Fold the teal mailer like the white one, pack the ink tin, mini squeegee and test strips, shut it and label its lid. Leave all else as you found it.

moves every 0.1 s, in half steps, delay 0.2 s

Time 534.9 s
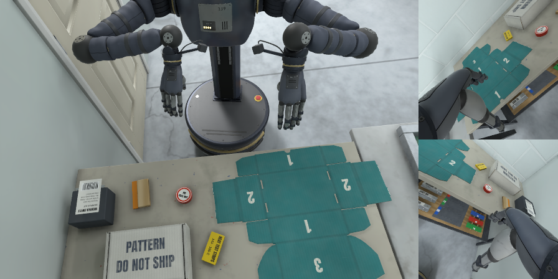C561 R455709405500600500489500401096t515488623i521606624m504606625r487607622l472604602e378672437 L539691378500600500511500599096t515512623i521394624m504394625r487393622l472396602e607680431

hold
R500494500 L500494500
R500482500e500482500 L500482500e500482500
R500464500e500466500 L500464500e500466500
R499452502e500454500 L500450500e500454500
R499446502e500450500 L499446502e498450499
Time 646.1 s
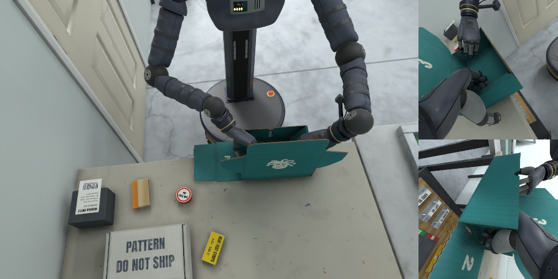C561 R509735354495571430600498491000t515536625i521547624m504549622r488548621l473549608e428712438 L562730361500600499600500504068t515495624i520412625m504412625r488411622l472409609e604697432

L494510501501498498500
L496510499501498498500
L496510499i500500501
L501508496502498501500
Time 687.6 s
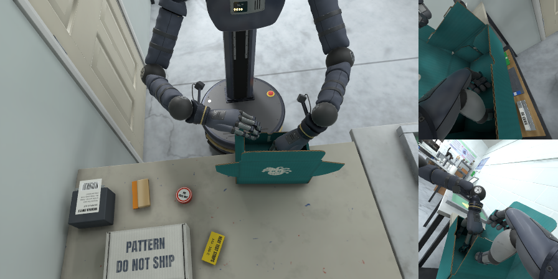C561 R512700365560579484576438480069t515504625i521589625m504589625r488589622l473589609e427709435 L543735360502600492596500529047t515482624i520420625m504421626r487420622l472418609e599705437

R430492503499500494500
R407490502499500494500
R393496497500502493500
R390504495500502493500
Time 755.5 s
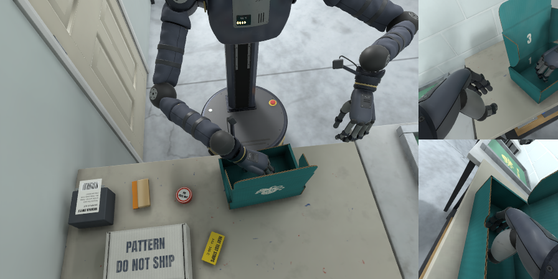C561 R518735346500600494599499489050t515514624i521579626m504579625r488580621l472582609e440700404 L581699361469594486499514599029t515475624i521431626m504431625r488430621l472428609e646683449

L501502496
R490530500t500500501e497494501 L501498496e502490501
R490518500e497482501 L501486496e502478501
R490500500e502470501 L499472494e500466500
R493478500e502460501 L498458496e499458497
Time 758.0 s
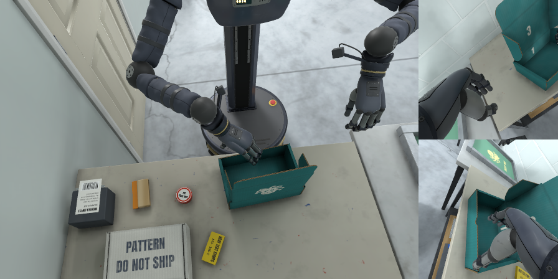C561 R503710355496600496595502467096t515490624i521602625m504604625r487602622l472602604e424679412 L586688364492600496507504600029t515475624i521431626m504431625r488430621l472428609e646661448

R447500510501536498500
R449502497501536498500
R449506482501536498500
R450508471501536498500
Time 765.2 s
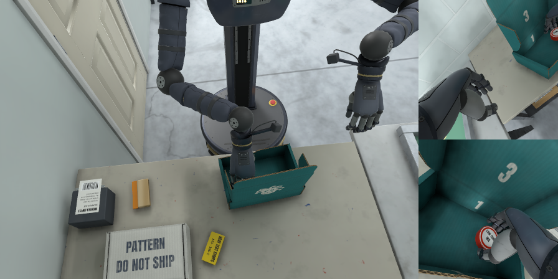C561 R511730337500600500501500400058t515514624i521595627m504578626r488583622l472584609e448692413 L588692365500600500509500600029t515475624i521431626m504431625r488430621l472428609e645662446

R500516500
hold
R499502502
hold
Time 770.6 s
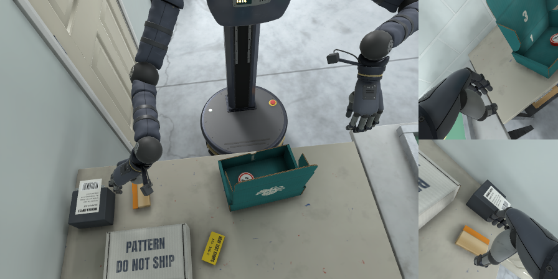C561 R419717327501600500401501483083t515497624i521596625m504596625r488596622l473594608e429681411 L587692365500600500509500600029t515475624i521431626m504431625r488430621l472428609e645661446

R496552499
R496562499
R497560501
R500554500
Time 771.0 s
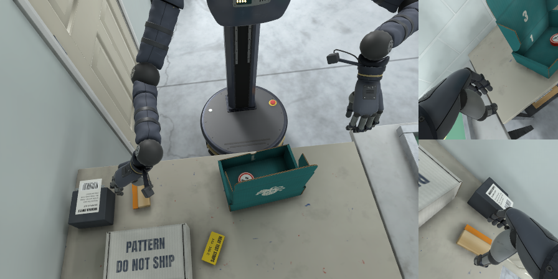C561 R418724327501600500401501483083t515497624i521596625m504596625r488596622l473594608e430683412 L587692366500600500509500600029t515475624i521431626m504431625r488430621l472428609e645661446

R500548500
R500530500
R500512500
hold
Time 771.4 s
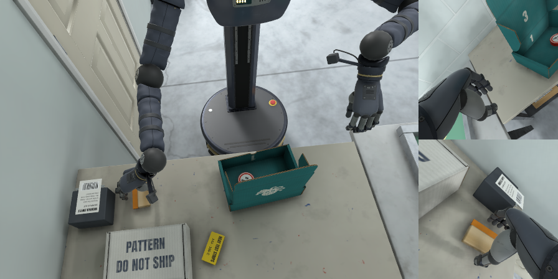C561 R418735327501600500401501483083t515497624i521596625m504596625r488596622l473594608e432685412 L587692365500600500509500600029t515475624i521431626m504431625r488430621l472428609e645661446

hold
Rt500505500i500494500m500495500r500496500l500494502
hold
Rt500505500i500494500m500495500r500496500l500494501
Rt500505500i500494500m500495500r500496500l499499499
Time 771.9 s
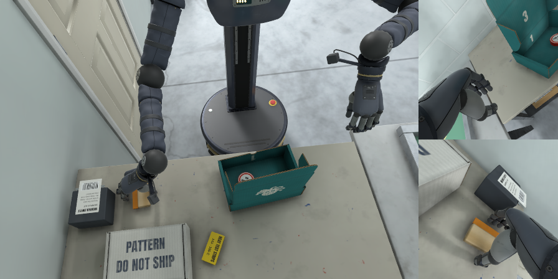C561 R418736327500600500401501483078t515500624i521593625m504594625r488594622l473589609e432685412 L587692365500600500509500600029t515475624i521431626m504431625r488430621l472428609e645661446

Rt500505500i500494500m500495500r500496500l499501499
Rt500505500i500494500m500495500r500496500l499503498
Rt500504500i500494500m500495500r500495500l499503498
Rt500504500i500495500m500495500r500495500l499503498
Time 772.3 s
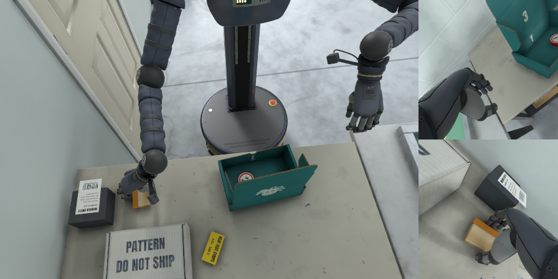C561 R418736327501600500401501483066t515506624i521585625m504589625r488589622l473582611e432685412 L587692365500600500509500600029t515475624i521431626m504431625r488430621l472428609e645661446

Rt500504500i500495500m500495500r500495500l499508498
Rt500499500i501500500m500495500r500495500
Rt500499500m500495500r500495500
Rm500495500r500495500
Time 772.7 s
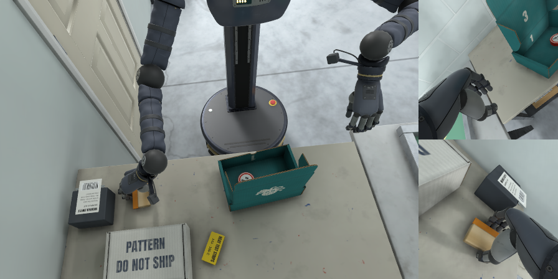C561 R418736327501600500401501483058t515509624i521581625m504583625r488583622l473586610e432685412 L587692365500600500509500600029t515475624i521431626m504431625r488430621l472428609e645661446

Rt500503500i500499500m500501500r500495500
Rt500509500i499496500m500501500r500497500
Rt501514500i499494500r500499500
Ri500494500m500498500r500498499
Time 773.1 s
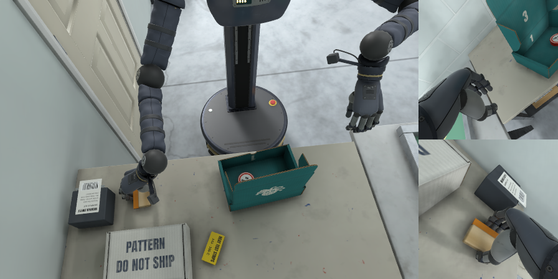C561 R418736327501600500401501483059t515507624i521581625m504580625r488579622l472590609e432685412 L587692365500600500509500600029t515475624i521431626m504431625r488430621l472428609e645661446

Rt500512499i500493500m500496500
hold
hold
Ri500493499
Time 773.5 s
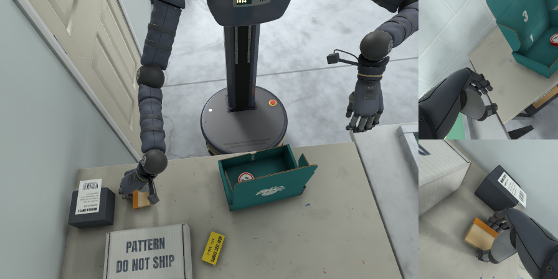C561 R418736327501600500401501483056t516510625i521581625m504581625r487579622l472590609e432685412 L588692366500600500509500600029t515475624i521431626m504431625r488430621l472428609e645661446

hold
hold
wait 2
R500474500
R500448500
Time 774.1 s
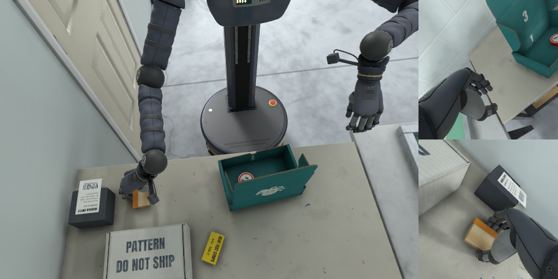C561 R418736327500600500401500483056t516509624i521580625m504580625r487579621l472590609e432685412 L587692365500600500509500600029t515475624i521431626m504431625r488430621l472428609e645661446

R498432499
R500434500e483482493
R500432500e481480492
R503430502
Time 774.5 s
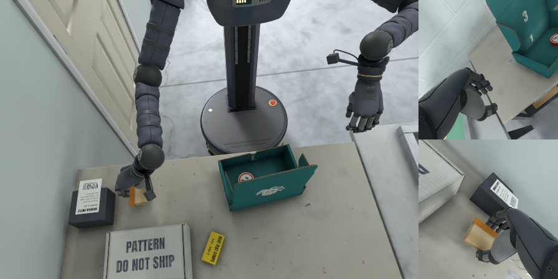C561 R418724327501600500401501483056t516509624i521580625m504580625r487579621l472590609e430682412 L587692365500600500509500600029t515475624i521431626m504431625r488430621l472428609e645661446

R520434506500492500500t499512499r500498500
R542440509500482500500
R566462516500472500500
R585484522500466500500
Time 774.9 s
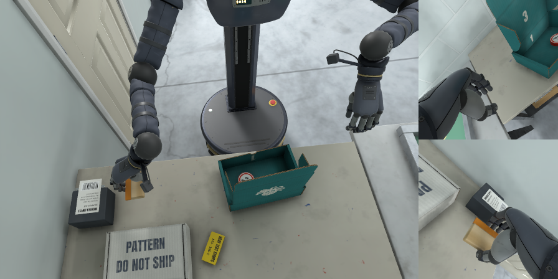C561 R422710328500600500403500477056t515509624i521580625m504580625r487579621l472590609e427680411 L587692365500600500509500600029t515475624i521431626m504431625r488430621l472428609e645662446

R591498523500462500500
R591500523500462500500e505516513
R591498523501462498500e506512509
R591498523501462498500
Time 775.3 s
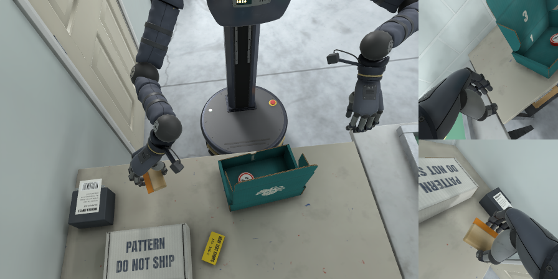C561 R441708333500600500412500452056t515509624i521580625m504580625r487579621l472590609e428684414 L587692365500600500509500600029t515475624i521431626m504431625r488430621l472428609e645661446

R591498523500462500500
R591498523500464500500
R591498523501464498500
R591498523501462498500
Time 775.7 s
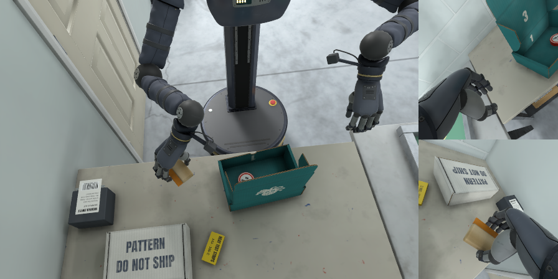C561 R457707337500600500426500432056t515509624i521580625m504580625r487579621l472590609e430687415 L587692365500600500509500600029t515475624i521431626m504431625r488430621l472428609e645661446

R590498520500462500500e518504495
R590498518500462500500
R592498517500462500500
R592498517501462498500
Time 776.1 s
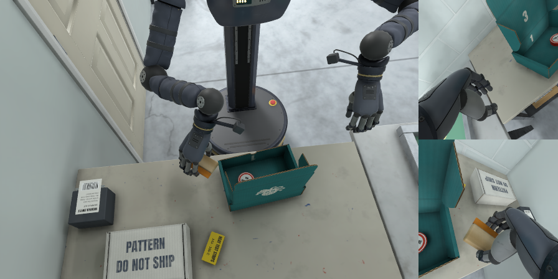C561 R479707342500600500451500413056t515509624i521580625m504580625r487579621l472590609e435689415 L587692365500600500509500600029t515475624i521431626m504431625r488430621l472428609e645661446

R592498514501462498500
R591498512498464499500
R593498510498464499500e534496482
R593498510500462500500
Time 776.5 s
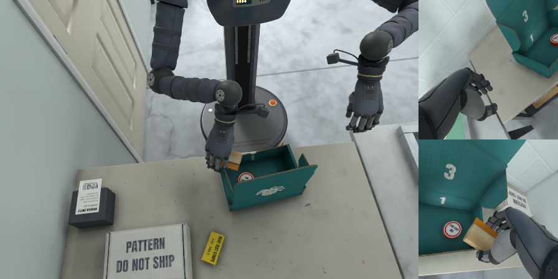C561 R499707346500600500476500403056t515509624i521580625m504580625r487579621l472590609e443689412 L587692365500600500509500600029t515475624i521431626m504431625r488430621l472428609e645661446

R591498509500462500500
R593500510501462498500
R593498510499462497500
R586498508498466499500
